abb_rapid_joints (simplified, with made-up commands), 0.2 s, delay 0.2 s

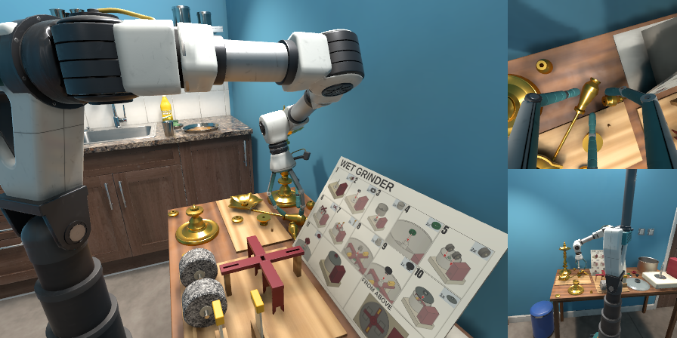R joints 90 56 -115 88 -101 74 47, 502 -385 57, -5 -24 -97, -98 19 0, 58, tips 0 -35 200, 31 18 199, -30 17 200. Torso joints 401. Base. Camera -297 -559 509, 87 34 -35, 34 -94 -5
MoveAbsJ [89.5,55.7,-115.2,87.5,-100.6,73.9,46.8], v10, fine, tool0;
g_MoveTo 57.7;
Set_thumb [0.0,-35.2,199.7];
Set_index [30.9,17.7,199.2];
Set_middle [-30.2,17.4,199.7];
Set_torso [401.0];
Set_base [0.0,0.0,0.0];

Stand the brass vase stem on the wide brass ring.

MoveAbsJ [85.8,54.9,-115.5,84.4,-102.1,69.8,45.5], v80, fine, tool0;
Set_thumb [0.0,-35.3,199.7];
Set_index [31.1,17.7,199.2];
Set_middle [-30.2,17.5,199.7];
Set_base [0.0,0.1,0.0];
